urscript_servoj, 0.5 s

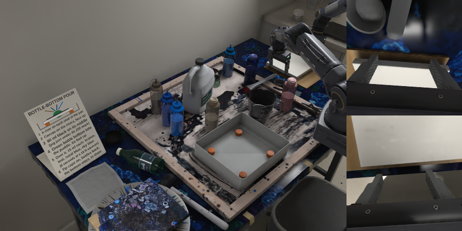R joints 25 58 -15 62 9 57 54, 530 -448 840, 1 23 -97, 100 -4 0, 74. L joints -25 89 15 41 -23 55 -52, 562 -195 839, -1 -26 -97, 100 -4 0, 89. Torso joints 582. Base. Camera -220 1320 1854, 56 -52 -64, -68 -73 0
servoj([0.4439, 1.0070, -0.2687, 1.0896, 0.1549, 0.9919, 0.9442]) # right
rq_move(83) # right
servoj([-0.4364, 1.5502, 0.2536, 0.7183, -0.4044, 0.9589, -0.9122]) # left
rq_move(48) # left
set_torso([0.582])
set_base([0.000, 0.000, 0.0000])

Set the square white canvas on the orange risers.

servoj([0.4460, 1.0759, -0.2606, 1.0955, 0.1656, 0.9145, 0.9456]) # right
servoj([-0.4534, 1.6693, 0.2522, 0.5945, -0.4031, 0.9552, -0.9268]) # left
set_base([0.000, 0.000, -0.0004])
